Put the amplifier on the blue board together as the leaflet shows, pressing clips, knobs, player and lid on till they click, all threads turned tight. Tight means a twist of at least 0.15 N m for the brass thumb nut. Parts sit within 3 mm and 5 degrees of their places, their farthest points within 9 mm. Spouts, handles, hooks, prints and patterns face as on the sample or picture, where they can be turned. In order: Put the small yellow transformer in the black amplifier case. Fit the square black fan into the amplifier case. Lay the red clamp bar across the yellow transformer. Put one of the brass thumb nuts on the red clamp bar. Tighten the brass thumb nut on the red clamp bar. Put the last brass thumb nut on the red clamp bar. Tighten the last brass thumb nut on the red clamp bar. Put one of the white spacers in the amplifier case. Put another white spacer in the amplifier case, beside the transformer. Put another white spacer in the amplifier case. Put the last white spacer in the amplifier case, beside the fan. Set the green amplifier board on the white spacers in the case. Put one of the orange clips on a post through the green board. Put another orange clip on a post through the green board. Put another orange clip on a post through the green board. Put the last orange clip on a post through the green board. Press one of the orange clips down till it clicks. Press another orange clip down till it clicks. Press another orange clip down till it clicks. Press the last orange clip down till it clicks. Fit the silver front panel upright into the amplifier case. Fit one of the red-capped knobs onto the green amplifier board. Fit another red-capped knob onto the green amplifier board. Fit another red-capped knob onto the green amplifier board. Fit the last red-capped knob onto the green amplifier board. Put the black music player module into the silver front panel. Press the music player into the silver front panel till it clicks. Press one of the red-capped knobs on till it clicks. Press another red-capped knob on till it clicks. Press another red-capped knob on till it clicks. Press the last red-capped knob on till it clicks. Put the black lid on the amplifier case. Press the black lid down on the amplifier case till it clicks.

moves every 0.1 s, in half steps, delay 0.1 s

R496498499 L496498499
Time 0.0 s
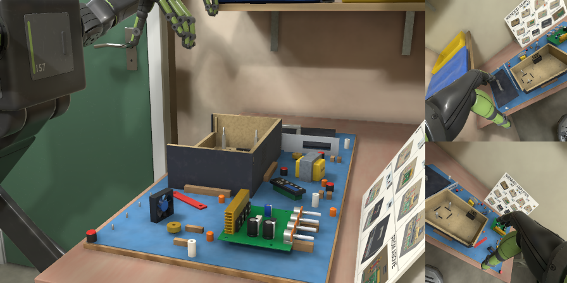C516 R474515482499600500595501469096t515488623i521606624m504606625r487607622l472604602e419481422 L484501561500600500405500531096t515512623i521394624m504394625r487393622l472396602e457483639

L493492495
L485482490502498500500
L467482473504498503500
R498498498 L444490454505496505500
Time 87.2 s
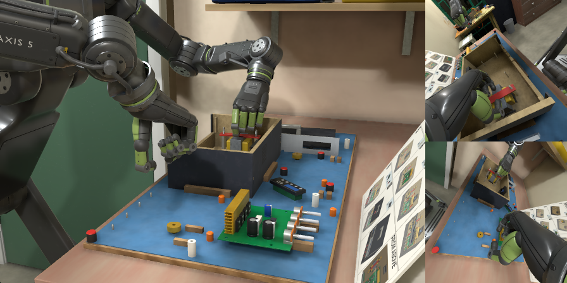C516 R478559421500600500558500581013t517527606i517567607m507543574r490540566l479539560e397491381 L516573525489599503532501595012t518473607i518434608m506456573r490461563l479461558e481536598

L506476456498490498500
L513474437499484496500r500500502
L526470429497478495500r500499501
L542468431495470495500r500499501
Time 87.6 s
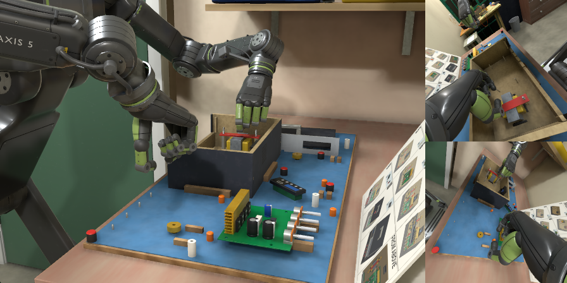C516 R478559421500600500558500581013t517527606i517567607m507543574r490540566l479539560e397491381 L518568514491600501524501597011t518472606i518434608m506457574r490461565l478461560e485537590

L552472445493466495500
L560480458491466493500
L564490473491466493500m500500501
L564498487491466493500
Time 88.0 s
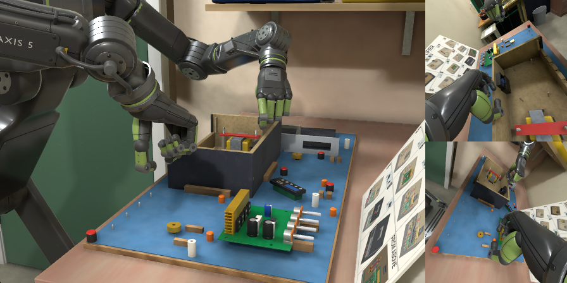C516 R478559421500600500558500581013t517527606i517567607m507543574r490540566l479539560e397491381 L531563502495600494500506600011t518471606i518434608m506457574r490460566l478461560e488536583

L563506501491466493500
L561514515491464495500
L561518529493464495500
L558518547495466493500
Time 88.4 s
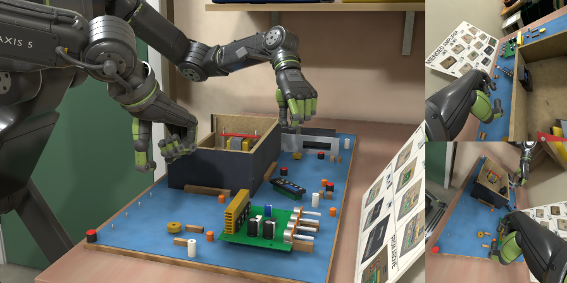C516 R478559421500600500558500581013t517527606i517567607m507543574r490540566l479539560e397491381 L545565502501599487474513596011t518471606i518434608m506457574r490460566l478461560e487538583

L554516560495468493500
L547512569495474495500
L533508563496482497500
L519508549498488498500
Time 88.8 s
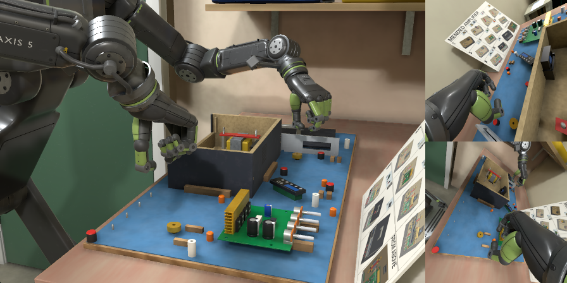C516 R478559421500600500558500581013t517527606i517567607m507543574r490540566l479539560e397491381 L556568515508598484455517588011t518471606i518434608m506457574r490460566l478461560e484538590

L510508530
L502502512
hold
hold
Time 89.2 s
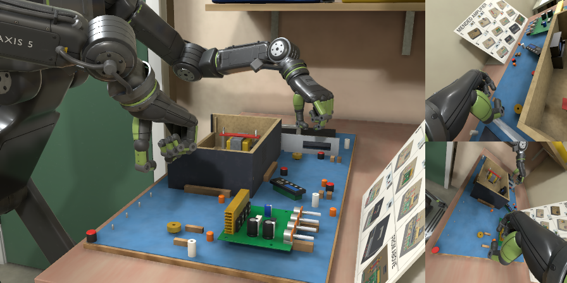C516 R478559421500600500558500581013t517527606i517567607m507543574r490540566l479539560e397491381 L558570520509598484452518586011t518471606i518434608m506457574r490460566l478461560e483538591

hold
B500503505
B502513519
B503525537
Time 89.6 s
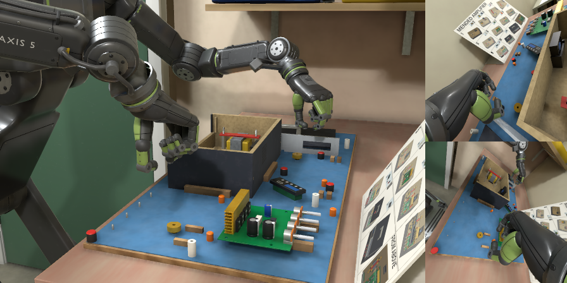C516 R480559423500600500556500583013t517527606i517567607m507543574r490540566l479539560e401491383 L558569524510598485450518585011t518471606i518434608m506457574r490460566l478461560e482538595

B503535551
B503539557
B503538555
B503529544
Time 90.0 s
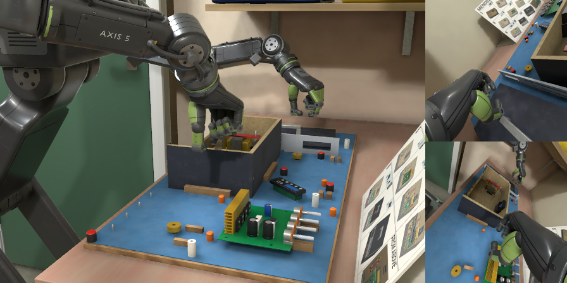C516 R501559454499600499542501591013t517527606i517567607m507543574r490540566l479539560e429491399 L562571566511598486437518576011t518471606i518434608m506457574r490460566l478461560e474538622

B502517527
hold
hold
hold
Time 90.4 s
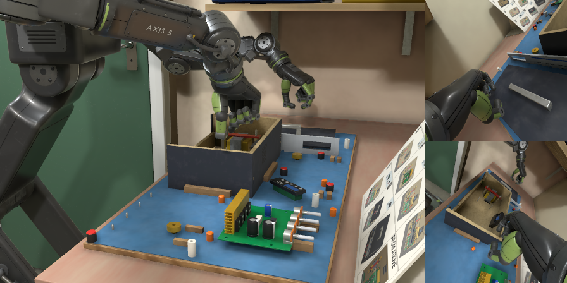C516 R505559461500600500538501592013t517527606i517567607m507543574r490540566l479539560e435491404 L561570576512598487434518573011t518472606i518434608m506457574r490460566l478461560e471538629

hold
hold
hold
hold
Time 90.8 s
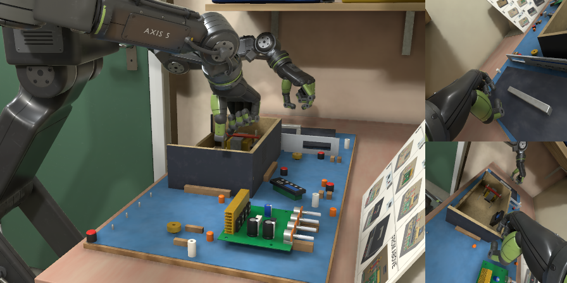C516 R506559462500600500538501592013t517527606i517567607m507543574r490540566l479539560e436491404 L561570576512598487434518573011t518472606i518434608m506457574r490460566l478461560e471538628

hold
hold
Rt500500501i500501502
Rt501495508i499507510m499501510
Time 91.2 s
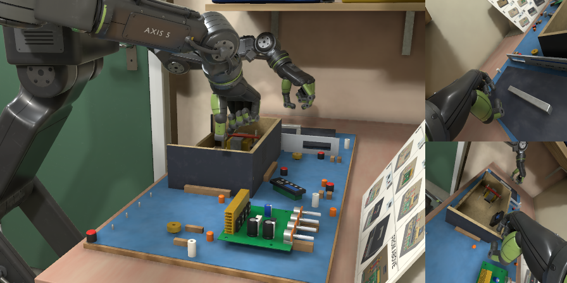C516 R505559461500600500538500592014t517527607i517568608m507543574r490540566l479539560e436491404 L561570576512598487434518573011t518472606i518434608m506457574r490460566l478461560e471538629

Rt501481516i501521517m498511531
Rt500471516i502528514m499540546
Rt498469507i505525505m500553537
Rt498481500i506512500m502543517
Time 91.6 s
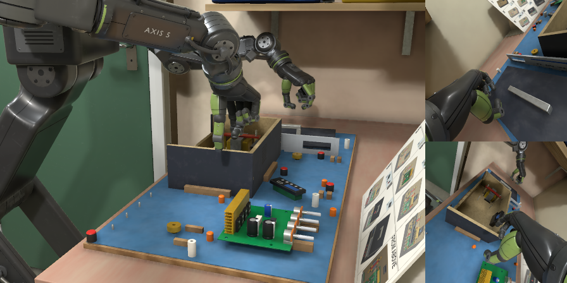C516 R505559461500600500538500592076t517497625i519598626m505579623r490540566l479539560e436491404 L561570576512598487434518573011t518472606i518434608m506457574r490460566l478461560e471538629

Rt498490498i504508499m501525502
Rm501513499
hold
hold
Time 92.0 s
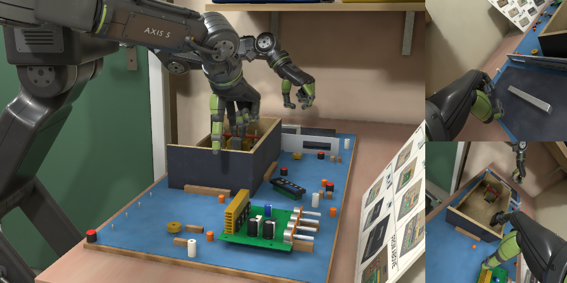C516 R505559461500600500538500592096t515488623i523606624m506606625r490540566l479539560e436491404 L561570576512598487434518573011t518472606i518434608m506457574r490460566l478461560e471538629

R494488497500496500500t500513501i500488501m500491500
R489482490500492500500t500517501i500484501m500487500
R479494475500484500500t499515500i500487500m500488500
R469516459500474500500t499513500i500488500m500488500
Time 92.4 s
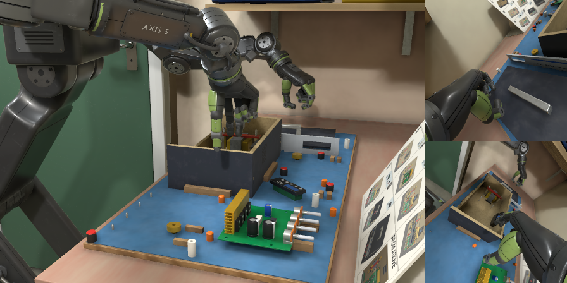C516 R503558459500600500532500595074t515504624i523591625m506594625r490540566l479539560e434491404 L561570576512598487434518573011t518472606i518434608m506457574r490460566l478461560e471538629

R459530448500466500500t500514500i500487500m500488500
R456536443500462500500t500514500i500488500m500488500
R454538439500462500500t500511500i500489500m500488500
R454538441500460500500t500502500i500495500m500489500
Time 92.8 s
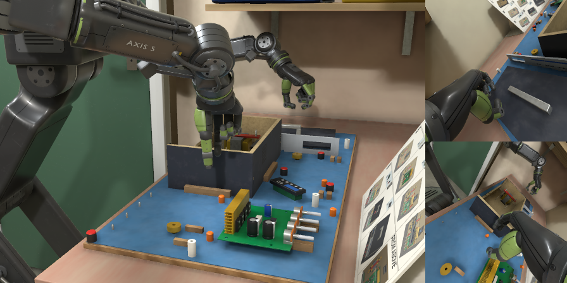C516 R494565446500600500506500600042t515520624i523575625m506579625r490540566l479539560e429493403 L561570576512598487434518573011t518472606i518434608m506457574r490460566l478461560e471538629

R454538441500460500500t500501500i500496500m500495500
R454538441500460500500t500498500i501500500m500501500
R456538443500462500500t500504500i500497500m500499500r500500499l500500499
R461536450498466500500t500503500i500499500r499500500l500499500e508502501
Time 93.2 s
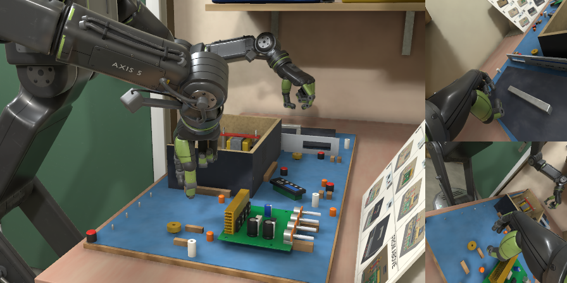C516 R485574433500600501477499597038t515520624i524572625m506574625r490540566l479539559e428495402 L561570576512598487434518573011t518472606i518434608m506457574r490460566l478461560e471538629

R473536466498476502500i500498500
R486532484498488500500t500499500i501500500m499500500
R493520495t500500501i500501500m500499500
R498506500500498500500t500500501i500501500
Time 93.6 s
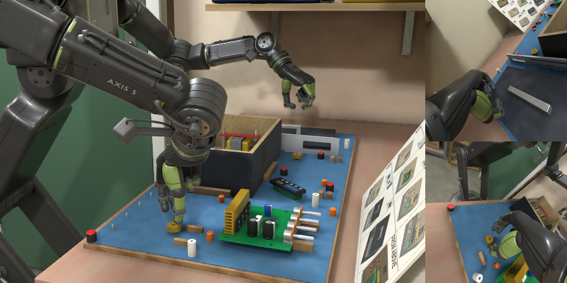C516 R481581428500600500466500594035t515522624i524571625m506572625r490540566l479539560e429496403 L561570576512598487434518573011t518472606i518434608m506457574r490460566l478461560e471539629

Rt500501500
hold
hold
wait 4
R497510504
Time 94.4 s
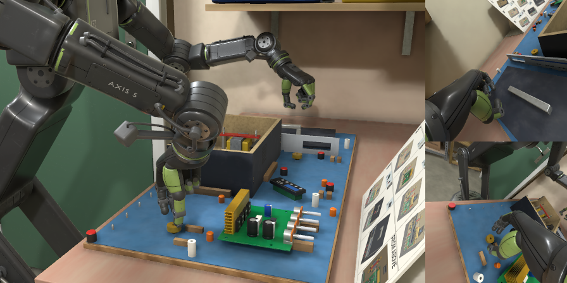C516 R481581428500600500465500594034t515523625i524571625m506571625r490540566l479539560e430496403 L561570576512598487434518573011t518472606i518434608m506457574r490460566l478461560e471539629

R497524506
R497526504498500500500
R500520502
hold
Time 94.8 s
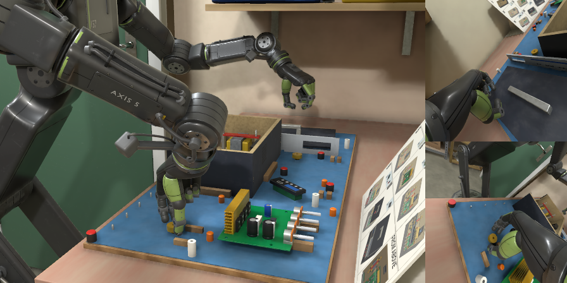C516 R481586429500600499465500594034t515523625i524571625m506571625r490540566l479539560e431498404 L561570576512598487434518573011t518472606i518434608m506457574r490460566l478461560e471539629

R498502502
hold
Rt500505500i500495500m500495500
hold
Rt500505500i500495500m500495500
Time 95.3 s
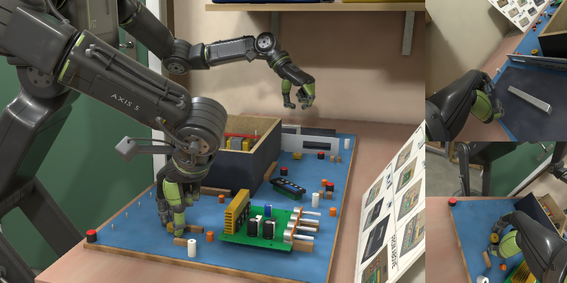C516 R481587429500600499465500594026t515526625i524568625m506567625r490540566l479539560e431499404 L561570576512598487434518573011t518472606i518434608m506457574r490460566l478461560e471539629

Rt500505500i500495500m500495500
Rt500505500i500495500m500495500
Rt500504500i500495500m500495500
Rt500502500i500499500m500499500
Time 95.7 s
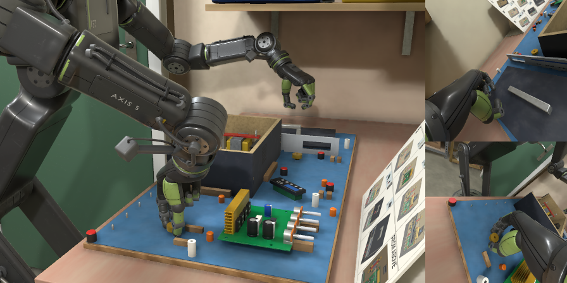C516 R481587429500600499465501594019t515529625i524563626m506563626r490540566l479539560e431499404 L561570576512598487434518573011t518472606i518434608m506457574r490460566l478461560e471539629

Rt500509497i499497498m500497498r500500499l500501499
Rt501516495i499494498m500494497r500500497l501500497
Rt502518494i499492498m499492497l501500497
Rm499492497r500500497l501501497
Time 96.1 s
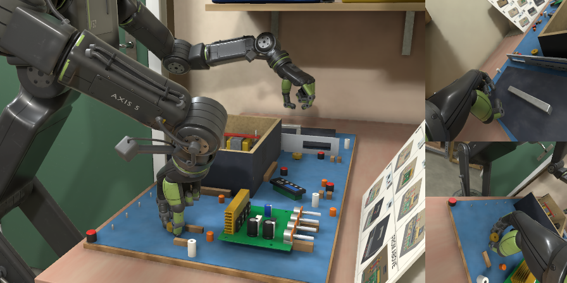C516 R481587429500600499465501594016t515532624i524563625m506563625r490540563l479539557e431499404 L561570576512598487434518573011t518472606i518434608m506457574r490460566l478461560e471539629

Ri498491497m500491496r500500497l501501497
Rm500491496
Rr500501497l500500498
hold
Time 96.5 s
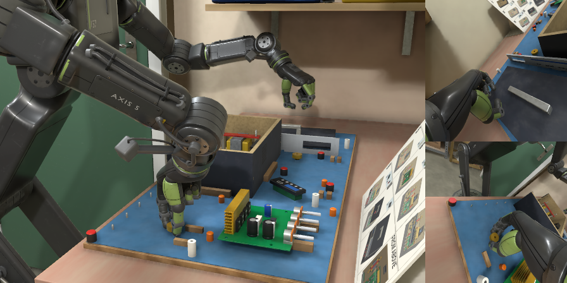C516 R481587429500600499465501594016t515531624i524562625m506563625r490540560l479540554e431499404 L561570576512598487434518573011t518472606i518434608m506457574r490460566l478461560e471539629

R498486502r500501497l500500498
R498468502
R499446506
R500426512r500501499l500501499
